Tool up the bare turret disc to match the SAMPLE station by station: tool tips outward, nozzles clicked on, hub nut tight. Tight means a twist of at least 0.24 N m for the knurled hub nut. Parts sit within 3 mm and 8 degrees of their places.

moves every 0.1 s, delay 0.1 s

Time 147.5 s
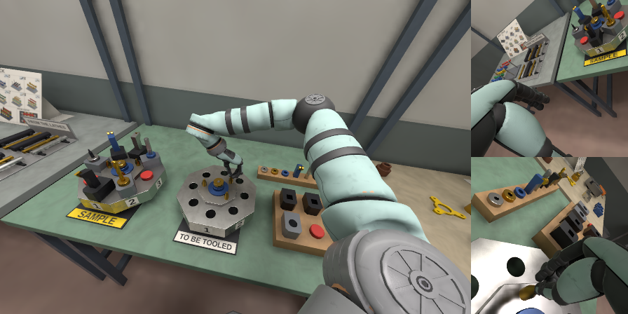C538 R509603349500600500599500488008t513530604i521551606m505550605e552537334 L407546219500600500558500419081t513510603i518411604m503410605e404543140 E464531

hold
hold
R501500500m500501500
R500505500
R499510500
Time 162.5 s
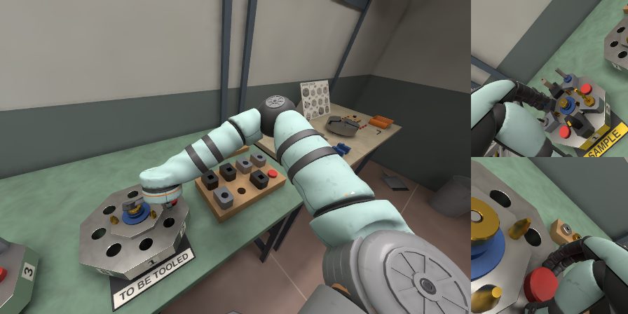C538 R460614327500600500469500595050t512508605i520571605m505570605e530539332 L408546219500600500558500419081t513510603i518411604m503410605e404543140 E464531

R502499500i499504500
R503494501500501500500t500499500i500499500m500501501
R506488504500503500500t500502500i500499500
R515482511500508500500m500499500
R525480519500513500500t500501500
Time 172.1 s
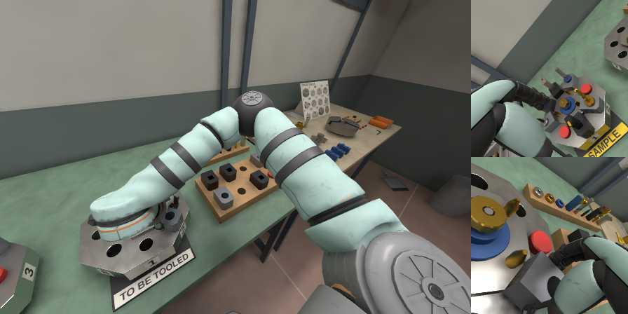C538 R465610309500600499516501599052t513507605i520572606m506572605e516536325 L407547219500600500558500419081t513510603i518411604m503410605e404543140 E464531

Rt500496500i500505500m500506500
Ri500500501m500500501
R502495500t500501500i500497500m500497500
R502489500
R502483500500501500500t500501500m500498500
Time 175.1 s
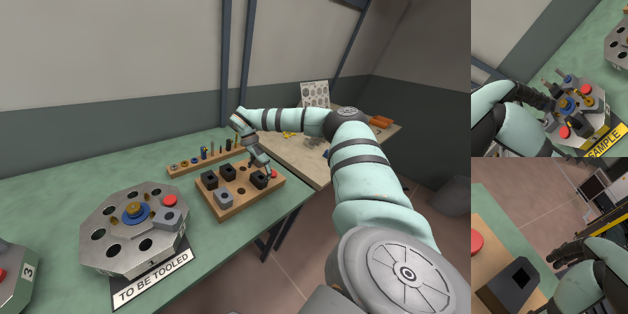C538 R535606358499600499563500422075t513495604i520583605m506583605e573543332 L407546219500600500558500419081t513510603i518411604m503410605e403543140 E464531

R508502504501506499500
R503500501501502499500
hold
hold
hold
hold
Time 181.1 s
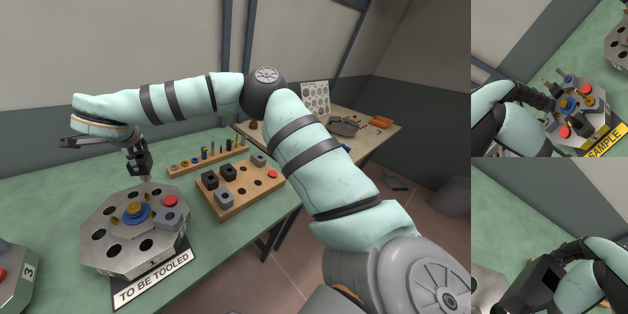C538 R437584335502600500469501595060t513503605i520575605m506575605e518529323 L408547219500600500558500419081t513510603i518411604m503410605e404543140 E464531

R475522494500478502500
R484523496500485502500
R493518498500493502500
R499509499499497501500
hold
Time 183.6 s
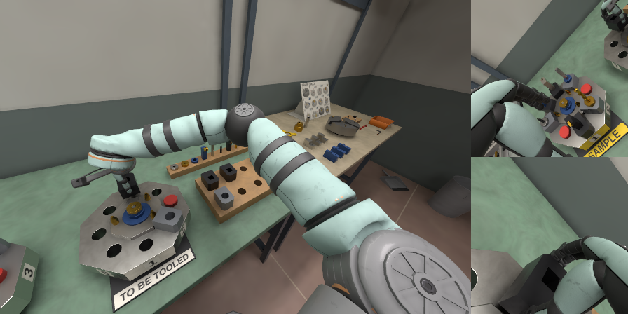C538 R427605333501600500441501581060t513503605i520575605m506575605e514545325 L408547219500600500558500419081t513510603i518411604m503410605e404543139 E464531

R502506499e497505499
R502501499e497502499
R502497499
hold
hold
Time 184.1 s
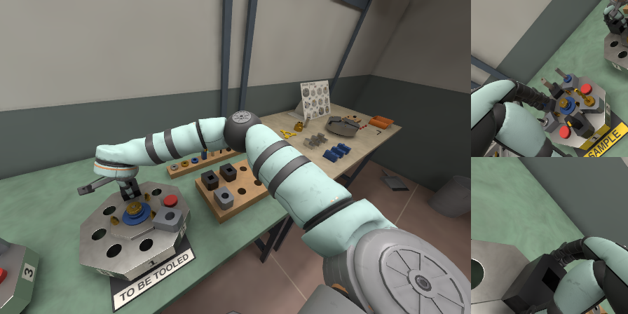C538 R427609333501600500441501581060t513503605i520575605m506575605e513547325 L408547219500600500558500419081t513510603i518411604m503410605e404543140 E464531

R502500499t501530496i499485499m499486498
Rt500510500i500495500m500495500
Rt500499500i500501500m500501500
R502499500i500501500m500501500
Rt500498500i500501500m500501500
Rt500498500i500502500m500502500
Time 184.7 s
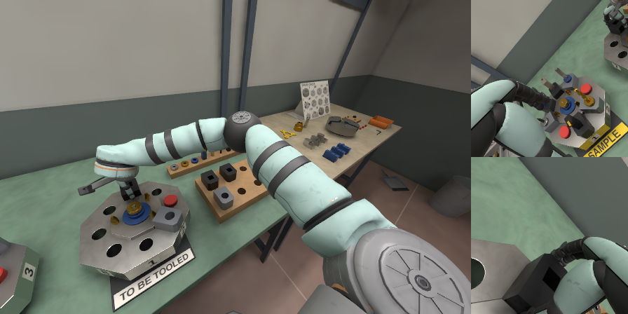C538 R427610334500600500441501581065t513500605i520578605m506578605e513547326 L408547219500600500558500419081t513510603i518411604m503410605e404543140 E464531

Rt500495500i500505500m500505500
Rt500495500i500506500m500506500
Ri500504500m500504500
hold
R501497499m499500500
R501492499
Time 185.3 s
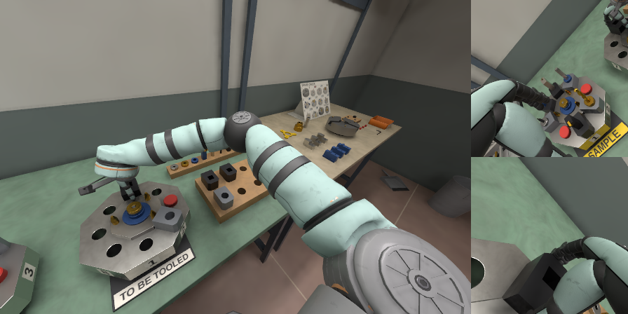C538 R427610333501600500441501581076t513495604i521584605m506583605e513547326 L408547219500600500558500419081t513510603i518411604m503410605e404543140 E464531

R502486501500501500500t500503500i499496500m500497500
R506479507500503500500t500509500i499491500m500492500
R510474514500505500500t499512500i500487500m500488500
R517478526500510500500t499511500i500488500m500488500
R523484538500514500500t500510500i500494500m500493500
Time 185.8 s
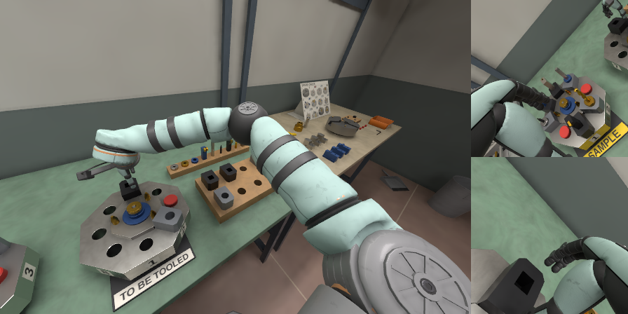C538 R431600340500600500448501586054t513506605i520571605m505572605e517541327 L408547219500600500558500419081t513510603i518411604m503410605e404543140 E464531

R527493545500516500500t500504500i500495500m500495500
R528500548501518500500t500503500m500497500
R528506548501518500500t500502500
R528511546500517500500t501512499i499494500m500494499
R527516545500517500500t500502500i500499500m500498500
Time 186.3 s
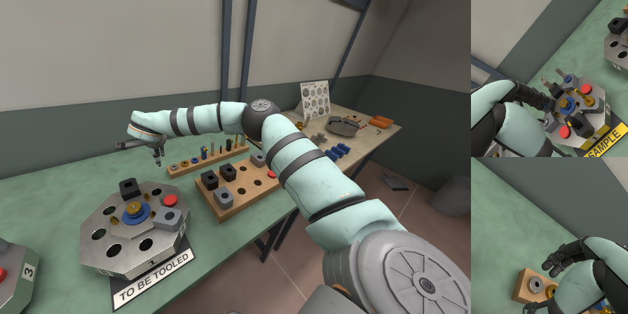C538 R445601366500600499479501598040t513513605i520566605m505566605e523542330 L408547219500600500558500419081t513510603i518411604m503410605e404543140 E464531

R526521542501516500500t500499500i500501500m500501500
R522525535501513500500m500502500
R517525527501510500500
R511519518501507500500
R506512509501504500500
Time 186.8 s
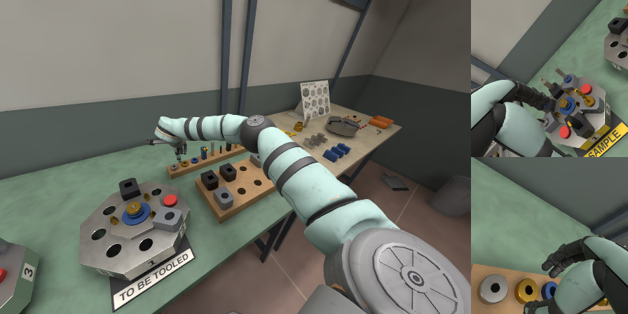C538 R455614384500600499502501600041t513512605i520566605m505566605e522552330 L408547219500600500558500419081t513510603i518411604m503410605e404543140 E464531

R503505503
R502501500
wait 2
R501498499
hold
R501500499
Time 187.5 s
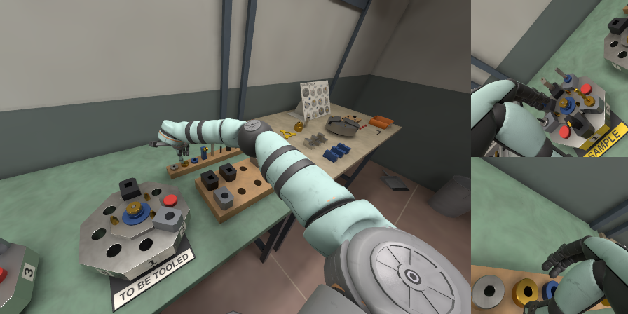C538 R456616385500600500503500600042t513512605i520566605m505566605e521553330 L408547219500600500558500419081t513510603i518411604m503410605e404543140 E464531

R501504500
R501509500
R501514500
R501515500
R501510499
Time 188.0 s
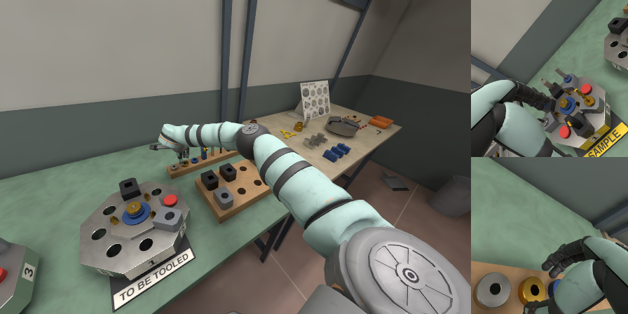C538 R456621385501600499503501600042t513512605i520566605m505566605e520557330 L408547219500600500558500419081t513510603i518411604m503410605e404543140 E464531

R502505499
hold
hold
Rt500504500i500497500m500498500
Rt500506500i500495500m500496500
Rm500496500
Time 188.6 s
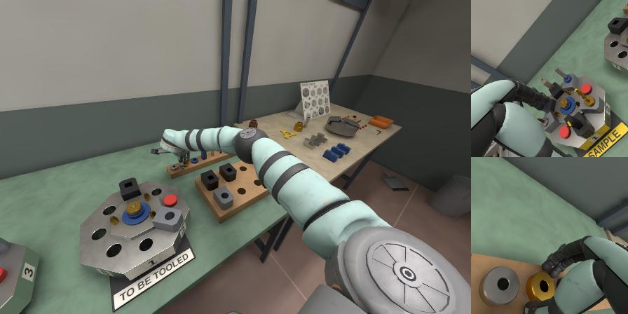C538 R456624385500600500503500600039t513514605i520565605m505565605e520558330 L408547219500600500558500419081t513510603i518411604m503410605e404543140 E464531

Rt500505500i500495500m500496500
Rt500505500i500495500m500496500
Rt500500499i500495500m500496500
Ri500499500m500496500
Rt500507499i500498500m500499500
Rt501515498i499496499m500497499
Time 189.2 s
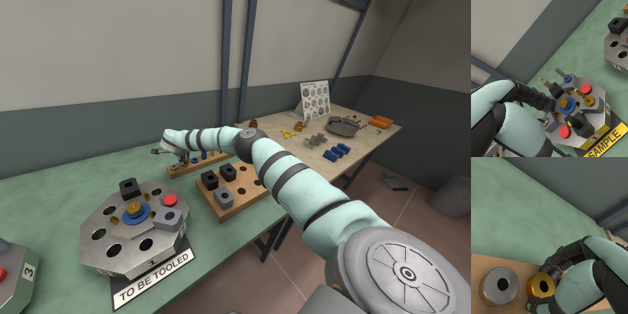C538 R456624385500600500503500600030t513517604i520559605m505559605e520558330 L408547219500600500558500419081t513510603i518411604m503410605e404543140 E464531

Rt501520496i499493498m500495498
Rt501517496m500493498
R501495500t501517496i499491498m500491498
R501490500m500491497
R502481499
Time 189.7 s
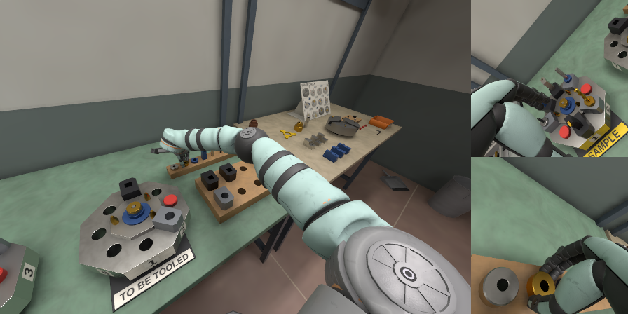C538 R456622385500600500503500600027t513520605i520558605m506560605e520557330 L408547219500600500558500419081t513510603i518411604m503410605e404543140 E464531

R502473498e505489502
R502468492
R504465481
R506465469
R508470459
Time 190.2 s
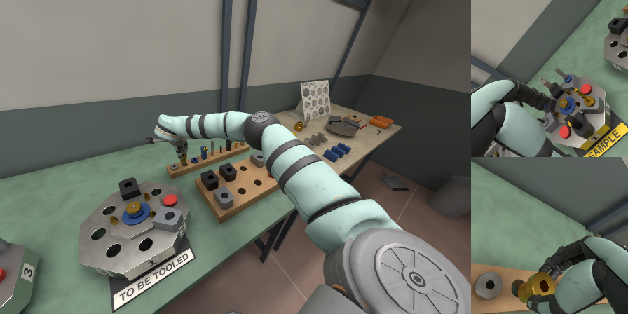C538 R457606377500600500503500600027t513520605i520558605m506559605e527545331 L408546219500600500558500419081t513510603i518411604m503410605e404543139 E464531

R508474452
R508477448
R509481448
R509484447
R508486446
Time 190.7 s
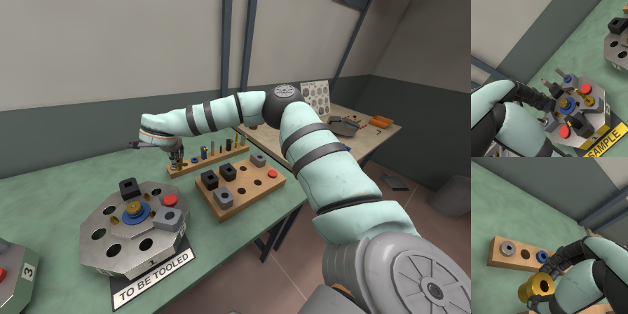C538 R461595350500600501503499600027t513520605i520558605m506559605e533531330 L408546219500600500558500419081t513510603i518411604m503410605e404543140 E464531

R509488446
R509491445e494489494
R509494444
R508499448
R507503454
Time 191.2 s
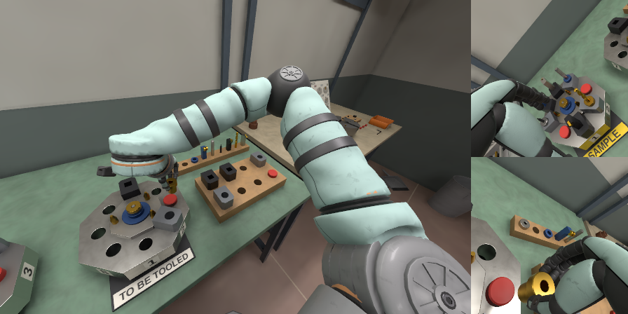C538 R465591320500600501503499600027t513520605i520558605m506559605e529524326 L408546219500600500558500419081t513510603i518411604m503410605e404542140 E464531

R507505464
R505505477
R503504488
R502501495
hold
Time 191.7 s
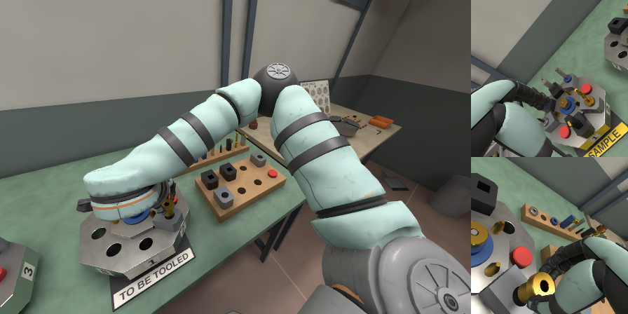C538 R467594309500600500503500600027t513520605i520558605m506559605e524524324 L408546219500600500558500419081t513510603i518411604m503410605e404542140 E464531

hold
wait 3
R501499499
hold
Rt502518495m499492497
R501498500
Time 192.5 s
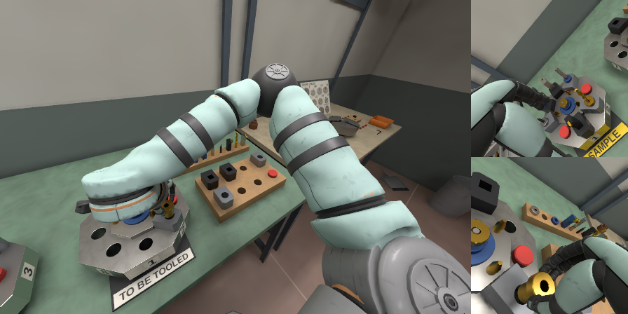C538 R467594309500600500503500600027t513520605i520558605m506559605e523524324 L408546219500600500558500419081t513510603i518411604m503410605e404542140 E464531

hold
R502499500
R502500500
R501502501500500499500
R501504500
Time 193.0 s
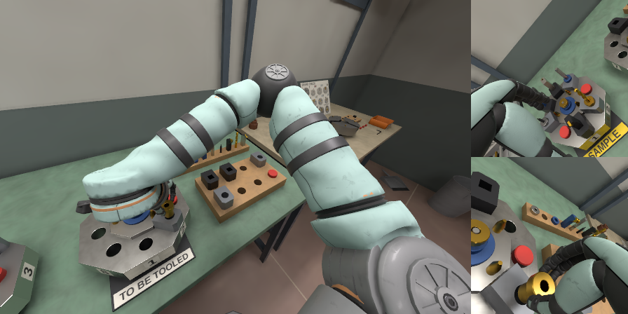C538 R467595309501600500503500600027t513520605i520558605m505559605e523525324 L408546219500600500558500419081t513510603i518411604m503410605e404542140 E464531

R501505499
R502506500
R502509500
R502512500
R501510500
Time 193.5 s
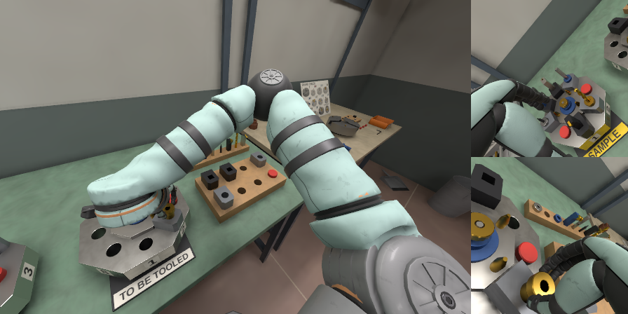C538 R467600309502600500503500600027t513520605i520558605m505559605e521528325 L408546219500600500558500419081t513510603i518411604m503410605e404542140 E464531

R501505500
R502502500
R502502500
hold
R501499500
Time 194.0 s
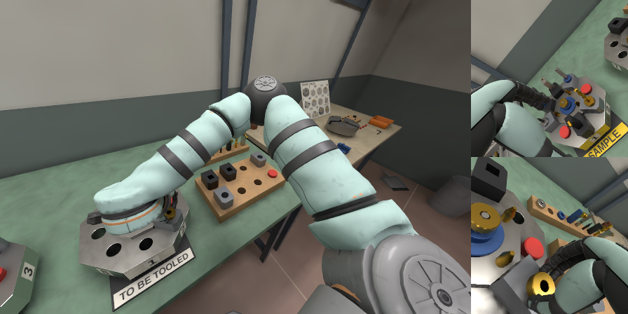C538 R467603309501600500503500600026t513520605i520558605m505559605e521529325 L408546219500600500558500419081t513510603i518411604m503410605e404542140 E464531

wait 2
R501499500t500509498i500496499m500496499
Rt499500500i500499500m500499500
Rt500499500i500501500m500501500
Rt500499500i500502500m500502500
Rt501499500i500503500m500502500
R502499499t500498500i500503500m500503500
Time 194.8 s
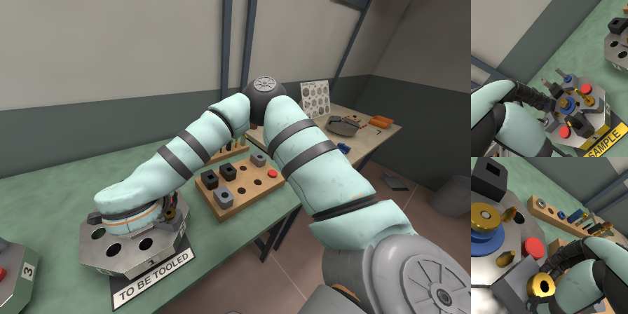C538 R466603309501600500503500600031t513517605i520560605m505561605e520530325 L408546219500600500558500419081t513510603i518411604m503410605e404542140 E464531

Rt500493500i500508500m500506500
Rt500494500i500508500m500504500
Rt500496500i500508500m500503500
Ri500503500
R501496500i500499500
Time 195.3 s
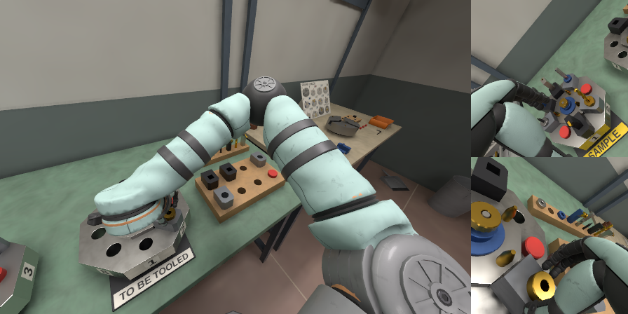C538 R467603309501600500503500600044t513512605i520569605m505566605e520529325 L408546219500600500558500419081t513510603i518411604m503410605e404542140 E464531

R501490500e503498501
R502485500t500501500i500498500
R502484499
R501488499i500499500
hold
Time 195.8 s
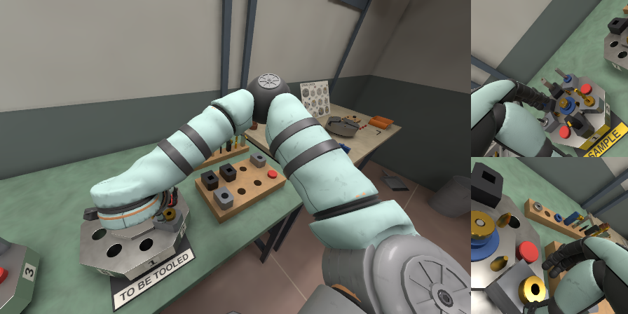C538 R466598309501600500503500600042t513512605i520567605m505567605e522527325 L407547219500600500558500419081t513510603i518411604m503410605e404543140 E464531

hold
hold
hold
R502496499e501494498 L502496499e505494496
R502488499e501479492 L503489498e517478486
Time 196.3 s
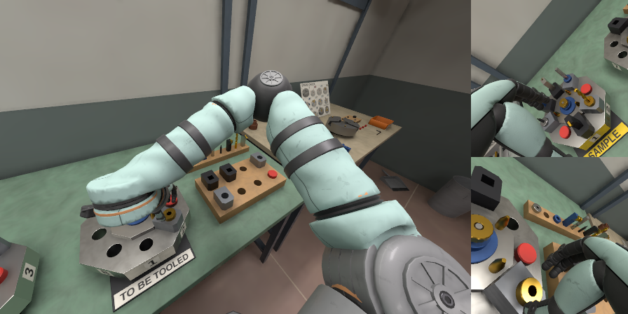C538 R466598309501600500503500600042t513512605i520567605m505567605e522526324 L407547219500600500558500419081t513510603i518411604m503410605e405542139 E464531

R503480499e501467487 L503480498e526462481
R503474498e502462485 L504474498501500501500e528455482
R502474499e502464486 L503474498e526455486
R501476501500500501500e501468487 L501476500e524456489
R500479501e501470489 L500479502e524457491
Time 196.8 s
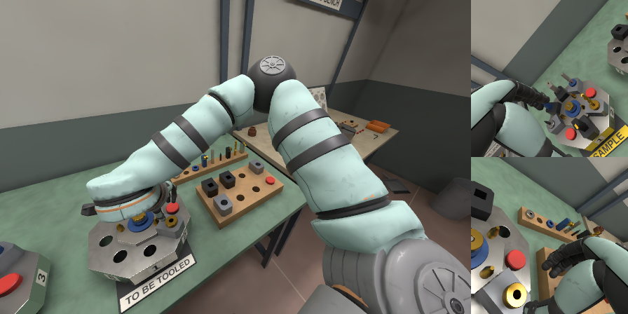C536 R463597313501600500503500600042t513512605i520567605m505567605e520517322 L405546223499600500559501419081t513510603i518411604m503410605e416530136 E464531

R500481501e499472489 L500481502500500499500e525457493
R501486501e497476490 L501486501e525459494
R501494501500500500500e496485493 L501493501500500500500e523470496
Re498495497 Le514486499
hold
